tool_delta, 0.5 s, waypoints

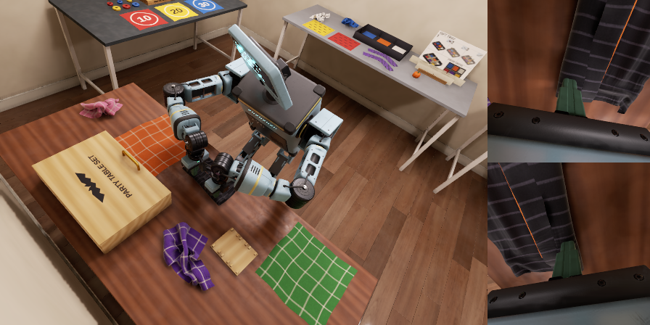R -43 969 707, 0 100 0, -71 0 -70, 0. L 62 968 603, -1 100 0, 71 0 71, 0. Base. Camera 1005, 15 76 63, 98 -19 0

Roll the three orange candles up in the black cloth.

R500500502 L500500502
